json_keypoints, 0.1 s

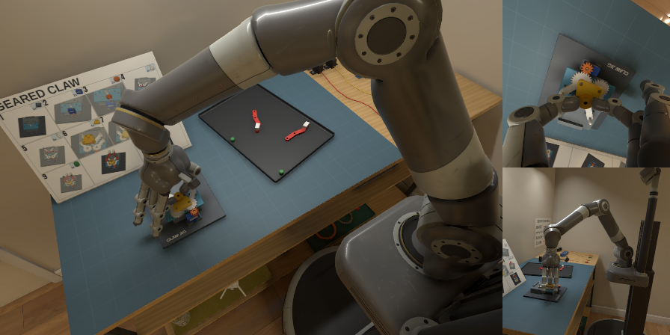R 471 420 867, -1 2 -100, -37 93 3, 17, tips 0 -22 157, 30 101 174, 0 18 159, -30 108 170. Base. Camera 53 415 1474, 53 -27 -80, -50 -87 -4
{"arm": {"points": [473.1, 417.0, 986.9, 478.4, 402.6, 866.4, 464.6, 437.3, 867.4], "thumb": [0.0, -22.3, 157.3], "index": [30.3, 101.3, 173.5], "middle": [0.0, 18.3, 159.2], "ring": [-30.3, 107.8, 170.3]}, "base": [0.0, 0.0, 0.000]}

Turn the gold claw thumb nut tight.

{"arm": {"points": [472.9, 417.0, 986.7, 472.1, 409.1, 866.4, 473.2, 431.6, 867.1], "thumb": [0.0, -16.0, 154.4], "index": [30.3, 97.3, 175.5], "middle": [0.0, 7.9, 154.4], "ring": [-30.3, 106.0, 171.2]}, "base": [0.1, 0.0, 0.000]}
